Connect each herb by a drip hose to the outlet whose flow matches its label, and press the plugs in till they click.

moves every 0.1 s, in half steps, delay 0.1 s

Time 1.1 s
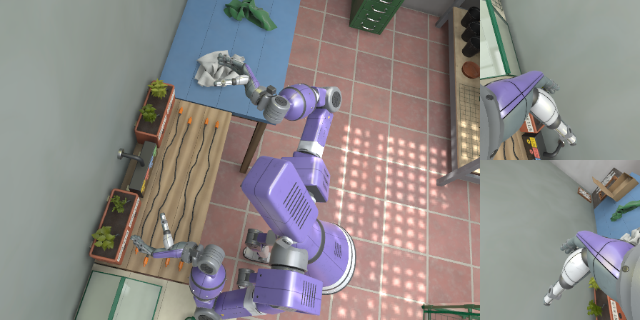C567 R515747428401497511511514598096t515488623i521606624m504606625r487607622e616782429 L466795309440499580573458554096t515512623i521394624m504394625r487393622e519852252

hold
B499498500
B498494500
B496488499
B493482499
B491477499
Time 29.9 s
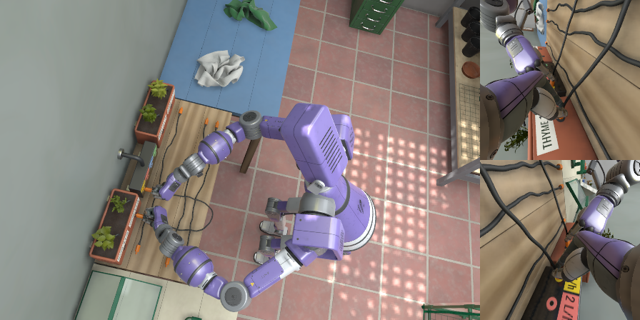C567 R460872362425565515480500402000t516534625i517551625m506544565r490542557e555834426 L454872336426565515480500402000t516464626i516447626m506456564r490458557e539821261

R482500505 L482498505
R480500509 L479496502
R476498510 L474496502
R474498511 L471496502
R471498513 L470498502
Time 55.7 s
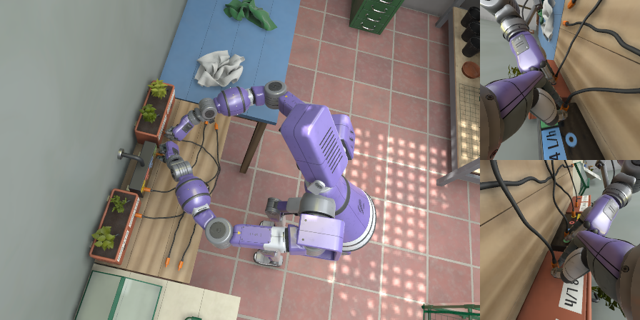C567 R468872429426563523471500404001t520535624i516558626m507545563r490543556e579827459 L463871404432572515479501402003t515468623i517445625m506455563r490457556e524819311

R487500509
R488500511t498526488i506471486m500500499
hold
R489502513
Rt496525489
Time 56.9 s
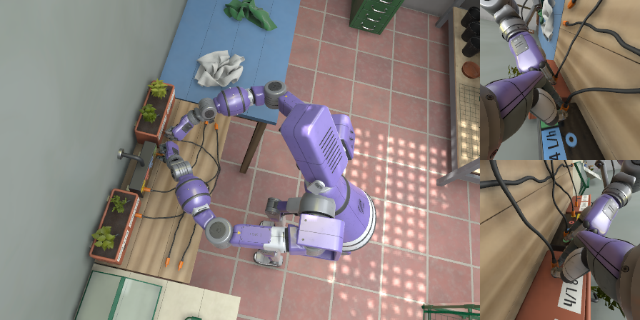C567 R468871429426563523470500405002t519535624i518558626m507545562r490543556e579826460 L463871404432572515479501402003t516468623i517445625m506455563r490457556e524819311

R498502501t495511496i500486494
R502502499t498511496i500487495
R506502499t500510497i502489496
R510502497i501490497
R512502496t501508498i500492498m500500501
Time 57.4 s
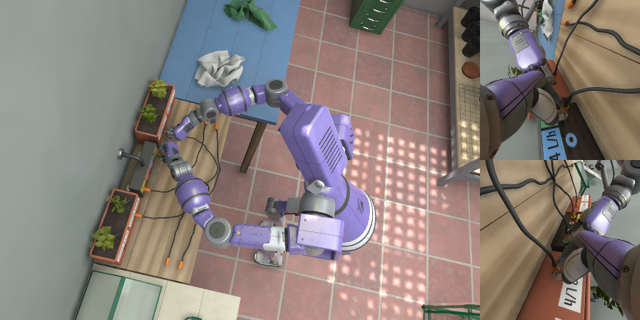C567 R470871429425562524470500405003t514533624i517557626m507545562r490543556e581825461 L463871404432572515479500402003t516468623i517445625m506455563r490457556e524819311

Rt502506499i500495499m500500502r500499501
R502502499t502505499m500499503r500499503
Rm500499504r500498503
Rr500499503
hold
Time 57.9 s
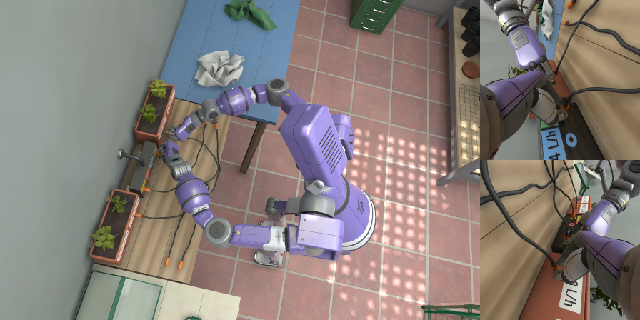C567 R471872429425562524470500405003t515533624i516558626m507544567r490542559e582825462 L463871404432572515479500402003t516468623i517445625m506455563r490457556e524819311

hold
Rt501503499i500497499 L494502497t502486496i502513495
R498502501500498500500t499500500i500499500r500500499 L497504495t500499500i500501500
R504506503499494498500t500499500i500501500 L507508492501498506500t500501500i500499500
R510508506499490498500t500498500i500502500 L519510490501498511500t500501500i499499500
R513506507501488497500t501498500i500503500 L526510489502500512500t501502499i500499499
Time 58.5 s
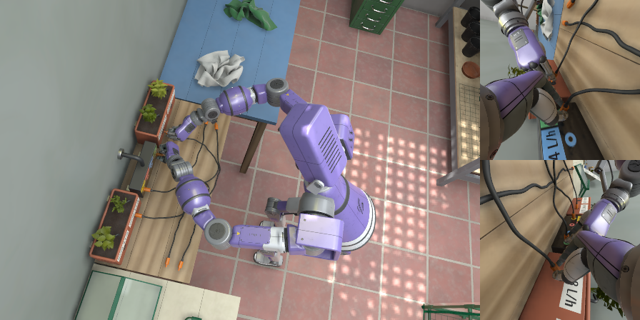C567 R472872429425563521473500404004t514532625i516559626m507544567r490542559e582826462 L464872403430570515479500402006t515470624i517442626m506455563r490457556e525822308

R512504505501490497500t500494500i499508500m500500502r500499503 L525508491503500510500t501503500i500499499
R508504503499492498500t500493500i499509499m500500505r500499505 L517506493502500508500t500508500i499490499m500501504r500502504
R504502503t500496500m499500505r500499505 L509502495t500505501r500501505
R501502502499498498500m499499504r500500504 Lt500502501m500501508r500501505
Rm499500502 Lt500499500m500500505r500501505
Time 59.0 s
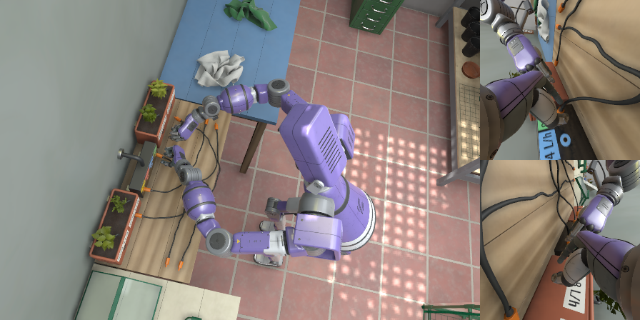C567 R474873430425564516479500402016t514525625i515568625m506544572r490540564e583827462 L468873401425565516479500402017t515476624i516433625m507456566r490458560e526827304

R500500500500500500500m500500502r500500502 Lm500500504r500501505
Li500501500m500500502r500501504
Ri500499500 Lt500497500i500502500m500500504
Li500504500
L501498497i500504500
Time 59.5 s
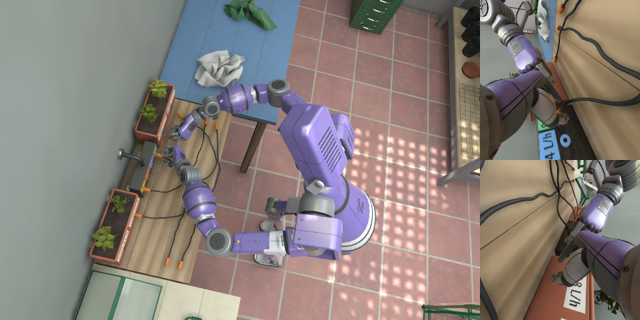C567 R474873430425564516480500402016t514525625i515569625m506543574r490540566e583827462 L468873401425565516479500402014t516474624i515432625m507457573r490459565e526826304

Lt500497500i500504500
Lt499497500i500504500
Li500504500
Lt499497500i500505500
Lt500497500i500505500
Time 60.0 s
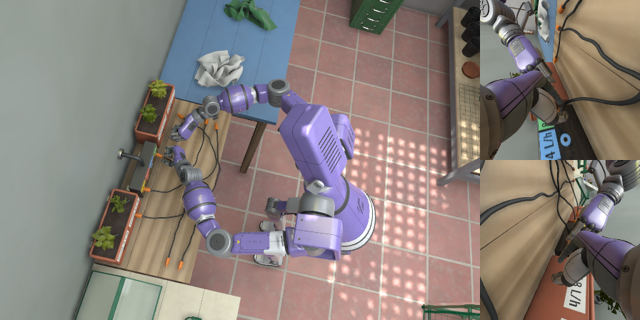C567 R474873430425564516480500402015t514525625i515568625m506543574r490540566e583827462 L468873401425565516479500402007t515470624i516438625m507456574r490459566e526826303

Lt500497500i500505500
Lt500497500i500505500
Lt500497500i501505500
Lt500497500i501505500
Lt500497501i500500499
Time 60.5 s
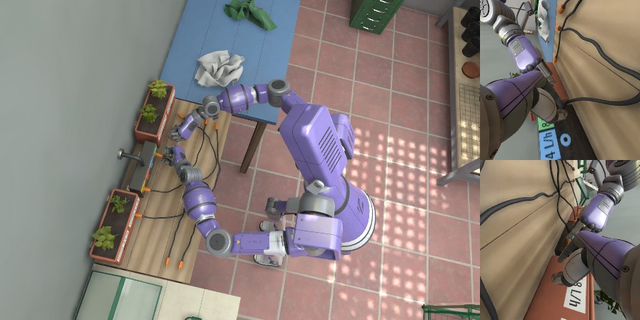C567 R474873430425564516480500402015t514525625i515568625m506543574r490540566e583827462 L468873401425565516479500402000t515465624i516444626m507456574r490459566e526826303

L498500505t500496500
L497498511t500495500i500499499
L495496512t500497499i500504500
L495496507t500493497i501508498m500500498r500500499
Lt500489496i502513496m500500497r500500497
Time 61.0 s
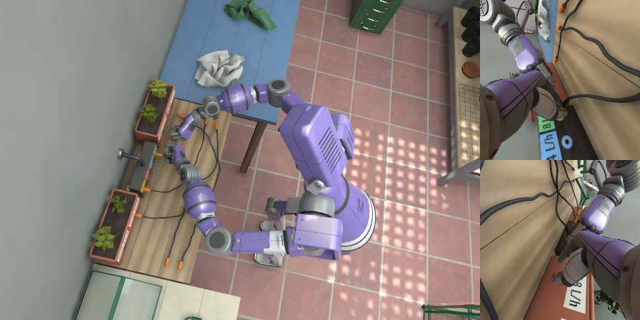C567 R474873430425564516480500402015t514525625i515568625m506543574r490540566e583827462 L468872403425565516479500402000t516464625i516444626m507456574r490459566e526826305

L496498500t500487496i502514495m500500497
Lm500500497r500500497
Lm500500497r500500497
L496500500m500500497
L493500499m500500497r500500497
L490500498
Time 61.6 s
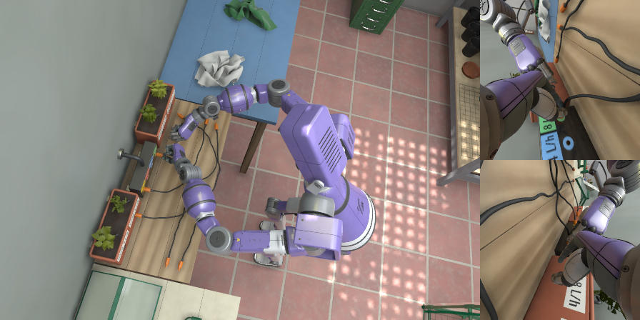C567 R474873430425564516480500402015t514525625i515568625m506543574r490540566e583827462 L468872403426565516479500402000t516464625i516446626m507456568r490459560e526826306

L486500499m500500497r500499497
L480500497501498502500e496488505
R498500501 L478498496m500500497r500499498e496486505
L473498496e497488506
L470498495m500499498r500499499
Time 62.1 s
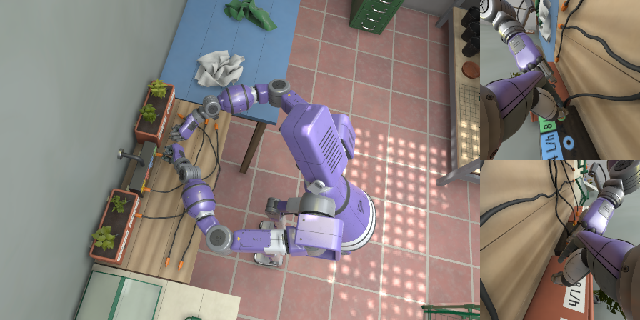C567 R474873430425564516480500402015t514525625i515568625m506543574r490540566e584827462 L467872403426565516479501402000t518464625i516446626m507456564r490458557e526824306

L468500494
hold
L474500493
hold
hold
R504496512500504500500 L484502495i502512496
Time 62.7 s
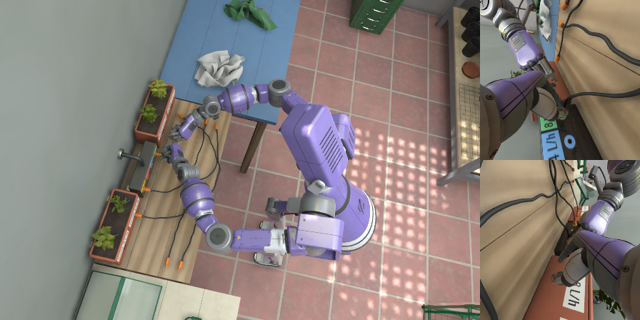C567 R474873430425564516480500402015t514525625i515568625m506543574r490540566e583827462 L466872403426565517479501402000t518464625i516446626m507455563r490457556e525823307

R512490527500510500500 L494502497t498492497i501506497m500500502r500500502
R518490551498518501500e529474525 L504500498t498503499i500495499m500501506r500501505
R521494570496526500500 L512494498t498510500i499487500m500500507r500500507
R523498585494534501500 L520474499500496500500t498511500i499487500m500501504r500503507
R522506588495534503500 L523460497m500500502r500501505
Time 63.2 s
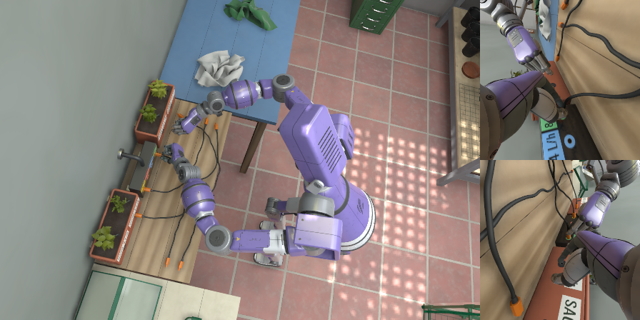C567 R478871442428564526465498406015t514525625i515568625m506543574r490540566e591821468 L467871403425564515480500402007t516469624i516438625m507456569r490458562e526825305

R517520575496526502500 L519456497500496500500i499496500m499500502r500501503
R512530557498518501500 L512468498498496501500t500501500
R504526529 L506482499m500500502
R502512512 L504492498i500501500m500500502
hold
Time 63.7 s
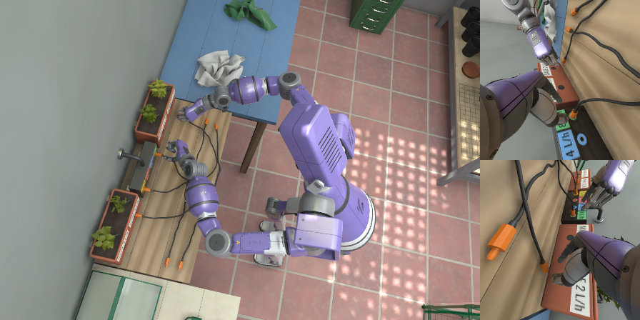C567 R481876457433564536449495414015t514525625i515568625m506543574r490540566e595822469 L471863402425564513483500401016t515475624i515431625m506456572r490459566e525823303

R500500500 Lm500500502
hold
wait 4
R502498499
hold
hold
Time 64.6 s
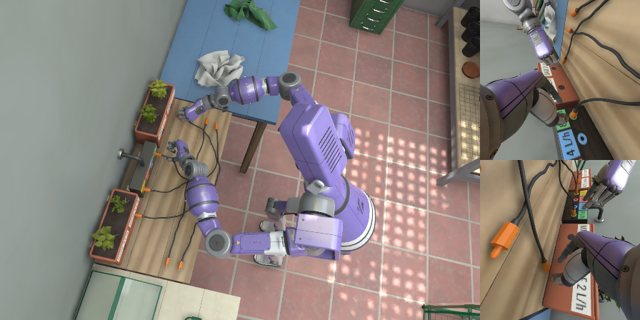C567 R482876457432564536449495414015t514525625i515568625m506543574r490540566e595822469 L471863402425564513483500401015t515475624i515432625m506456574r490459566e525823303

hold
R499520498500510500500
R500536496500518500500
R499536494
R500526500
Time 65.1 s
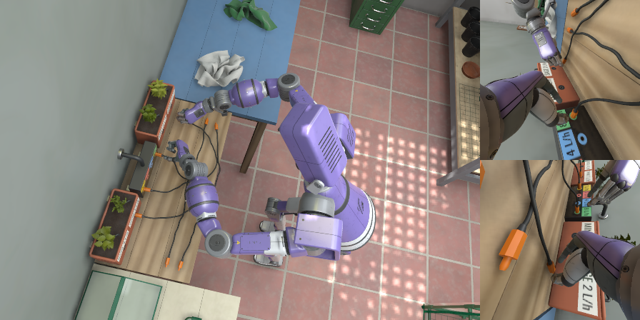C567 R482881457436564541443495418015t514525625i515568625m506543574r490540566e594825467 L471863402425564513483500401015t515475624i515432625m506456574r490459566e525823303

R499512503
hold
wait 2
Rt501506500i500495500
hold
Ri500495500
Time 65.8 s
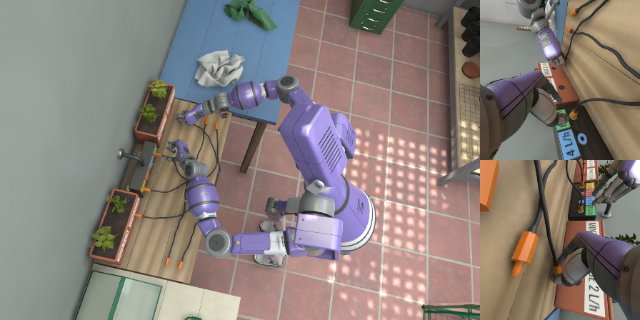C567 R482883457436564542443495418012t515528625i515566626m506543574r490540566e594826467 L471862402425564513483500401015t515475624i515432625m506456574r490459566e525823303

Rt500505500i500495500
Rt500505500i500495500
Rt500505500i501495500
Rt500503499i500496499
Rt501510496i502489496m500500498r500500498
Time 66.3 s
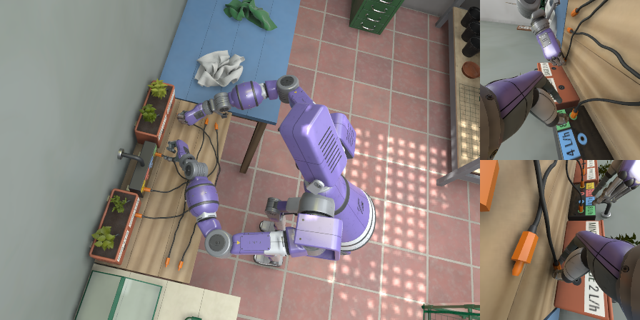C567 R482883457436564542443495418004t515533625i516561626m506544574r490540566e594826467 L471862402425564513483500401015t515475624i515432625m506456574r490459566e525823303

Rt502518493i503482493m500500497r500500497
Rt502521492i503481492m500500497
Rm500500497r500500497
Rm500500497r500500497
Rm500500497
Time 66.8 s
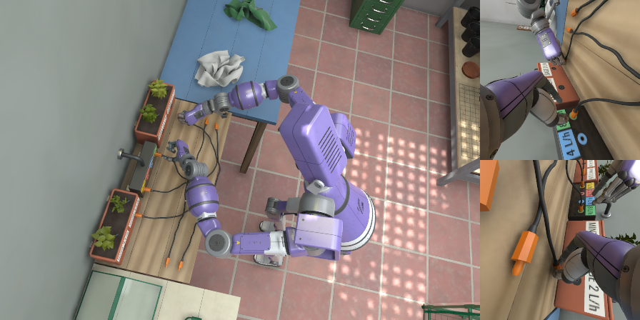C567 R482883457436564542443495418002t515534624i516559625m506544570r490541562e594826467 L471862402425564513483500401015t515475624i515432625m506456574r490459566e525823303

Rm500500497r500500497
hold
R502492499m500500497r500501497
R505478497502502499500
R511460490505500497500
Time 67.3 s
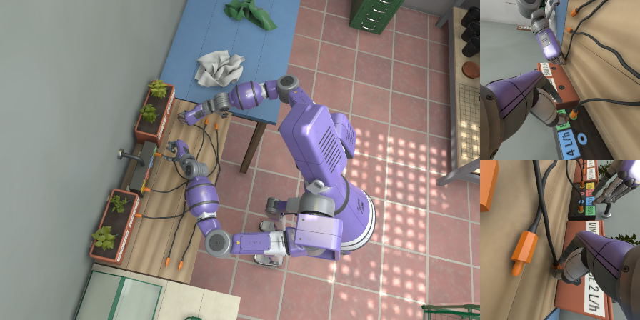C567 R482882457436564542443495418002t515534624i516559625m506544566r490541558e595826467 L471863402425564513483500401015t515475624i515432625m506456574r490459566e525823303

R518444479506494494500m500500497r500501498
R522434464505486497500
R526438443502476499500
R522454430500470500500
R509462427500468500500
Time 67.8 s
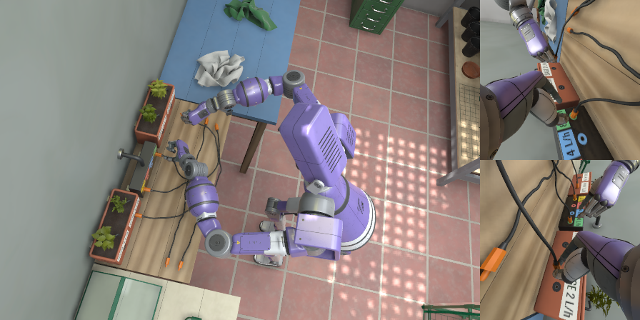C567 R487867447432564536453500412002t515534624i516559625m507544563r490542556e599819471 L471862402425564513483500401015t515475624i515432625m506456574r490459566e525823303

R482478432499468498500
R450498443499472498500e441520474
R432512457500476500500
R437518470500482500500
R457512482500488500500
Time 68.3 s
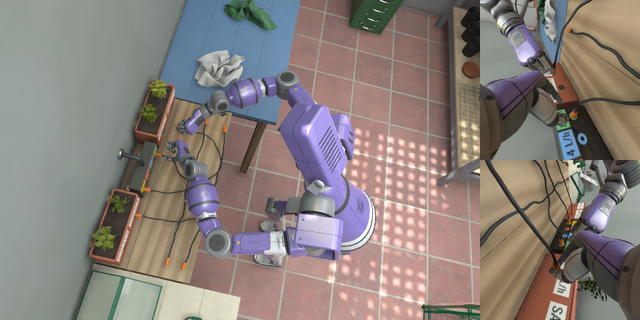C567 R478865432426564518476500403002t515534624i516559625m507544563r490542556e586823465 L471863402425564513483500401015t515475624i515432625m506456574r490459566e525823303

R479506491
hold
R499500498
hold
hold
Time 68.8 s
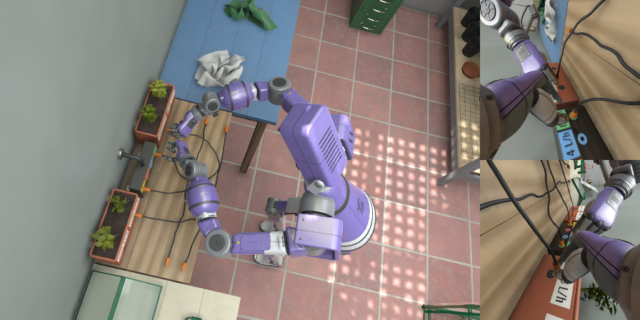C567 R473867430425565516480500402002t515534624i516559625m507544563r490542556e583824463 L471862402425564513483500401015t515475624i515432625m506456574r490459566e525823303

R496512500500502500500
R491522500500504500500
R491528500500504500500
R491524500500504500500
R489518501
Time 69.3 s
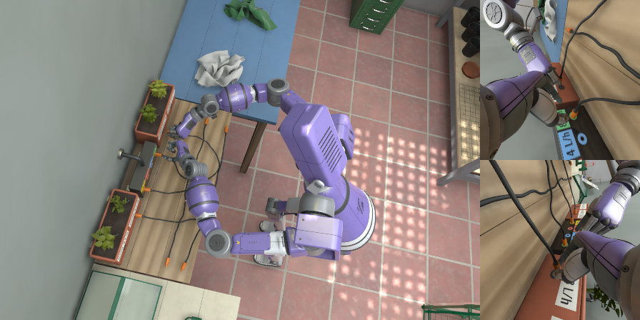C567 R472871430426565517477500403002t515534624i516559625m507544563r490542556e582826461 L471863402425564513483500401015t515475624i515432625m506456574r490459566e525823303

R489508501
R490502503
R492500502
R492498502
hold
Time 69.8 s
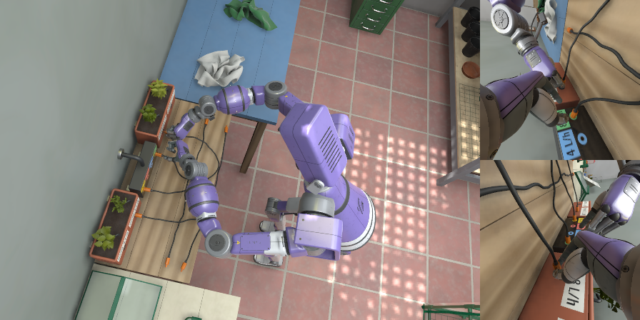C567 R469873430426565518477500403002t515534624i516559625m507544563r490542556e580827459 L471862402425564513483500401015t515475624i515432625m506456574r490459566e525823303

hold
R498500501
hold
hold
hold
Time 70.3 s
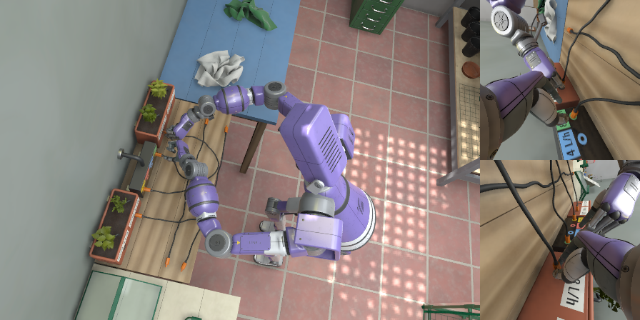C567 R469872430426565518477500403002t515534624i516559625m507544563r490542556e580827459 L471862402425564513483500401015t515475624i515432625m506456574r490459566e525823303

R496500500t503526489i504476489m500501500r500501500
R494500501t504527489i505475489
R493496504i505474488
R491494505
R490498507
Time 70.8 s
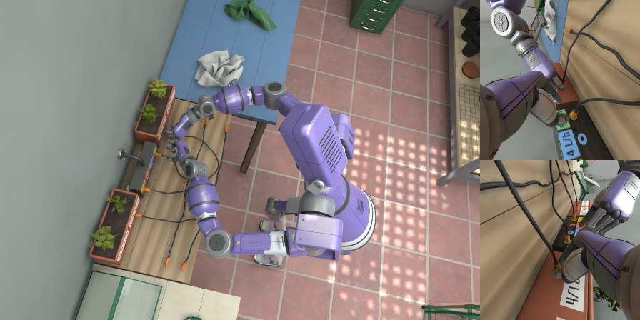C567 R468872430426565518477500403002t517535624i516559625m507545563r490543556e579827459 L471862402425564513483500401015t515475624i515432625m506456574r490459566e525823303

R489502510
R489506510t500527488
R488506507
R488504507
R488500507
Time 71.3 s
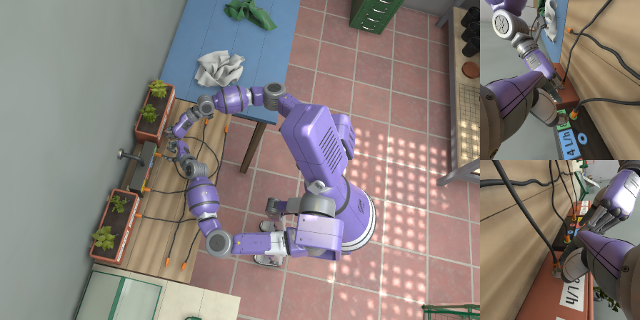C567 R468872430426565517477500403002t518535624i516559625m507545563r490543556e578828458 L472862402424564513483500401015t515475624i515432625m506456574r490459566e525823303

R490498507500502500500
R489498510
Rt499526489
hold
R491502509
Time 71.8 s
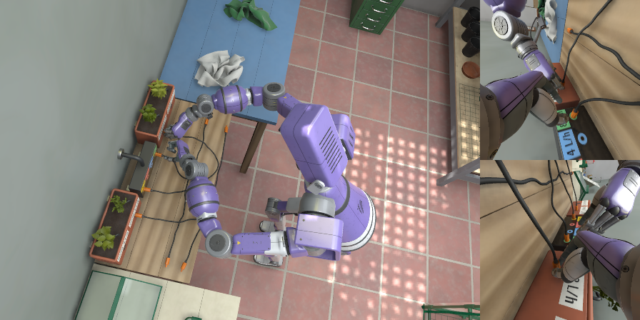C567 R468872431426565517477500403001t518536624i516559625m507545563r490543556e578828458 L472862402424564513483500401015t515475624i515432625m506456574r490459566e525823303

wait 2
R493502508t499513495i503486495
R499502507t501500500i500499500
R511504503501500502500t500499500i500501500
R522506499501498502500t500498500i499501500
R528508497500496500500t500498500i499501500e523494517
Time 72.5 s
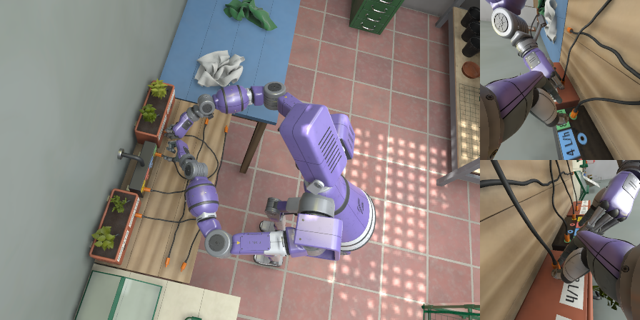C567 R470872431425564517478500403005t518533624i515562626m507545563r490543556e580828459 L471863402425564513483500401015t515475624i515432625m506456574r490459566e525823303

R529506496500496500500t500498500i499502500e520494517
R520504496t499493500i500507499m500498503r500498504
R511502499t498493500m500499503r500499505
Ri500504500m500499507r500499505
Rm500500506r500499506
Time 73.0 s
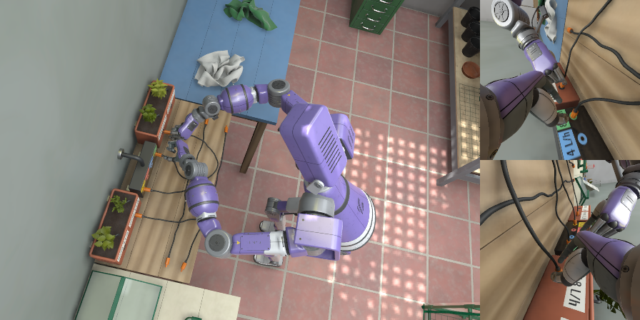C567 R474873430425564516479500402015t516526624i515569625m507544567r490542560e584827462 L471862402425564513483500401015t515475624i515432625m506456574r490459566e525823303

Rt499499500m500500506
Rm500500502r500499504
Rt499503500i500497500m499500503
R502500499t499505500i500495500
R501500497i500495500
Rt500504500i500494500
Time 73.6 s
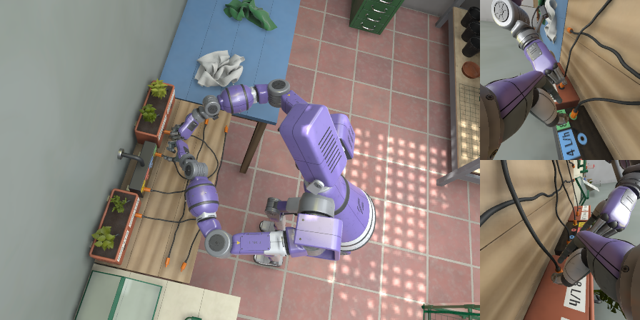C567 R474873430425564516479500402011t515528624i515566626m506543573r490540566e584827462 L471863402425564513483500401015t515475624i515432625m506456574r490459566e525823303

Rt500504500i500494500
Ri500494500
Rt500504500i501494500
Rt500504500i501494500
Rt500504500i501494500
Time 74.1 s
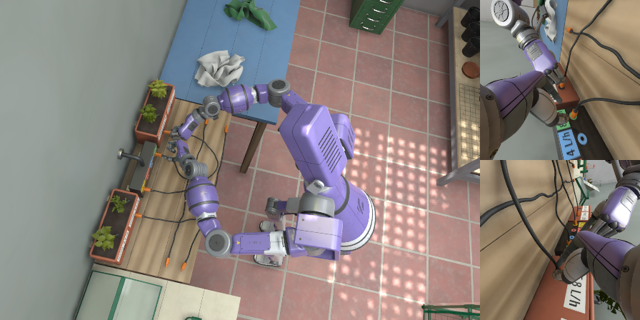C567 R474873430425564516479500402001t515534624i516557626m506543574r490540566e584827462 L471862402425564513483500401015t515475624i515432625m506456574r490459566e525823303

Rt500504500i500497500
Rt500502499i500496498
Rt501508498i502490497m500500499r500500499
Rt501512496i502486495m501500497r500500497
R497496499t501513496i502485495
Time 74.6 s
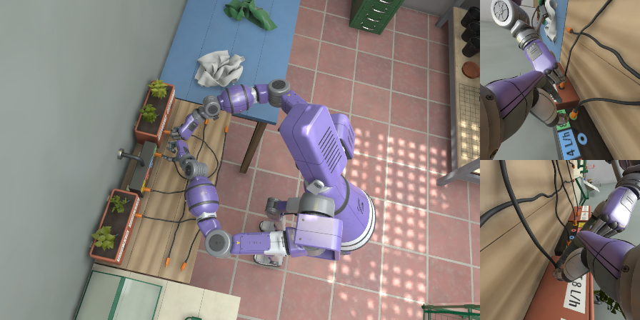C567 R474873430425564516479500402000t515536624i516554626m506543573r490540565e584827462 L471862402425564513483500401015t515475624i515432625m506456574r490459566e525823303

R495494498i502486495m500500497r500500497
R492494497m500500497r500500497
R490496498m500500497
R491496500m500500497r500500497
hold
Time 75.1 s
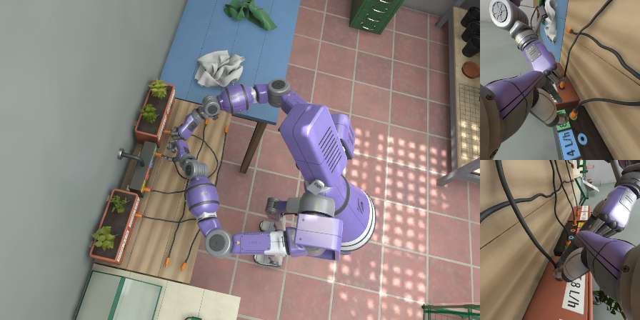C567 R474873429425565516479500402000t516535625i516553626m506543568r490541560e583827462 L472862402425564513483500401015t515475624i515432625m506456574r490459566e525823303

Rm500500497r500501497
hold
hold
R489498501m500501498r500501498
R486498503
R482496505
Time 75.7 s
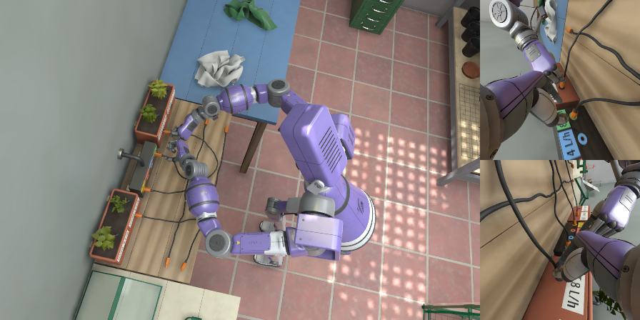C567 R474873429426565516479500402000t516535625i516553626m506544564r490542556e583827461 L472862402424564513483500401015t515475624i515432625m506456574r490459566e525823303

R480494506
R477492508
R473492510
R472492510
R469492514
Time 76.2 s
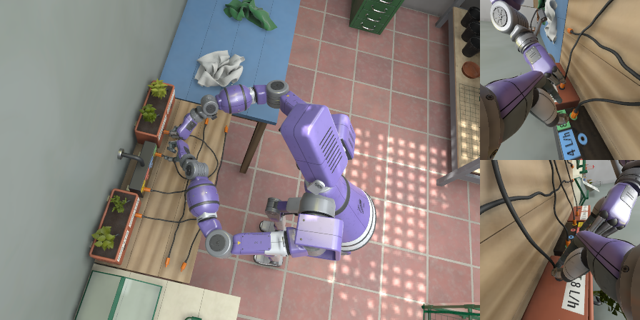C567 R473873429426566515480500402000t519535625i516552626m506544564r490542556e581827460 L472862402424564513483500401015t515475624i515432625m506456574r490459566e525823303

hold
R471492513
hold
hold
R471492513
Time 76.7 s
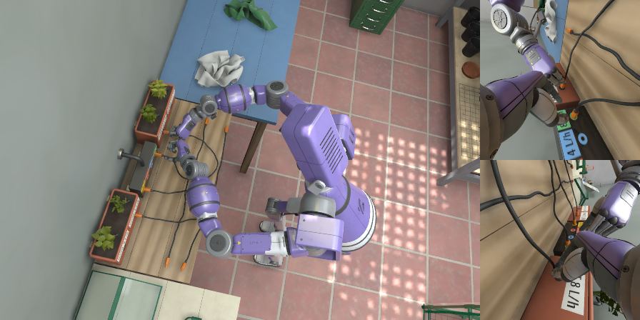C567 R472872429426566514481500402000t519534625i517551625m506544564r490542556e581827460 L472862402424564513483500401015t515475624i515432625m506456574r490459566e525823303

hold
R470492511
R476496510502502504500
hold
hold
hold
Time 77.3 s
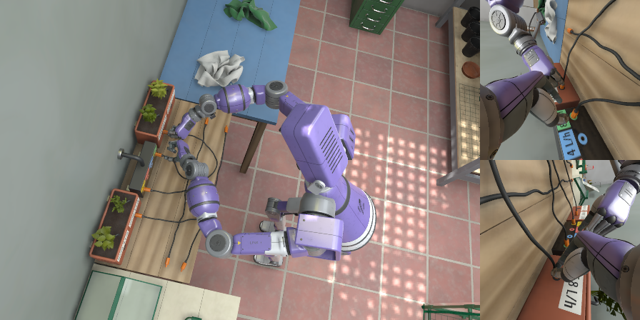C567 R471871429426566515481500402000t519535625i517551625m506544564r490542556e580827460 L472862402424564513483500401015t515475624i515432625m506456574r490459566e525823303

R492500506t497512496i501491496r500501501 L501502488502494499500
R507498501t497504498i500501499m500499504r500499504 L507500471502488499500
R522472495502506504500t497494500i499512500m500499509r500498508 L516498449500480500500
R541446492501512502500t498490500i499515500r500499507 L526494430498474501500
R558446494500522500500r500499506 L532490415500468500500
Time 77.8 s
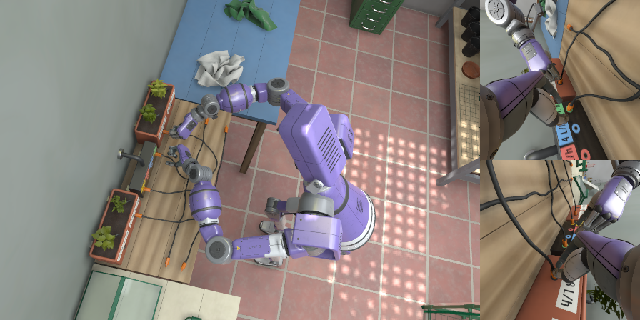C567 R475866429426564519476501403005t515532624i516561625m506543571r490541562e585823465 L475862392424564503496500400015t515475624i515432625m506456574r490459566e528828295

R565468499499532498500m500500502e558490528 L533490408500464500500
R567484503499536498500m500500502r500499502 L532492406500464500500
R565488508498538501500 L533492404498462501500e521510446
R565488508498540501500 L534494401498462501500e520506449
R565490508500540500500 L534494401500462500500e521506450
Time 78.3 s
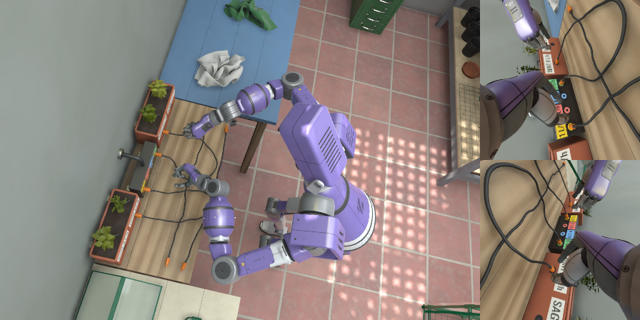C567 R493860431435565540447500415015t515526624i515568626m506543574r490540566e600824470 L484859367426564479528501404015t515475624i515432625m506456574r490459566e534832280

R564494509500540500500 L530496398499460498500e522506452
R562496510501540502500 L525500398497460499500
R557498510501540502500 L520504401497462499500
R558502512500540500500 L517508399499460498500
R557508513500540500500 L513512396500460500500
